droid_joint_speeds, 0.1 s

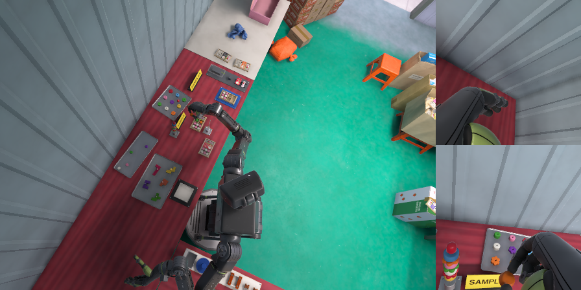R joints -27 43 67 122 56 -89 34, 294 -561 232, 27 18 -95, 69 -72 6, 7, tips 18 31 106, 18 62 108, 6 44 69, -9 41 61, -21 40 55. L joints 39 52 -5 139 29 -104 149, 477 324 425, 93 -33 -18, -23 -88 42, 96, tips 15 12 123, 21 -106 124, 4 -106 125, -13 -107 122, -28 -104 102. Torso joints 457. Base. Camera 289 178 1761, -11 -34 -93, -99 -7 14

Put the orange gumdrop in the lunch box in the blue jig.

[-0.17, -0.39, 0.21, -0.15, -0.64, 0.13, 0.10, 0.96, 0.000, 0.000, 0.000, 0.000, 0.000, 0.000, 0.000, 0.000, 0.000, 0.000, 0.000, 0.000, 0.000, 0.000, 0.000, 0.00, 0.00, 0.00, 0.00, 0.00, 0.00, 0.00, 0.00, 0.000, 0.000, 0.000, 0.000, 0.000, 0.000, 0.000, 0.000, 0.000, 0.000, 0.000, 0.000, 0.000, 0.000, 0.000, 0.000, 0.000, 0.000, 0.00]
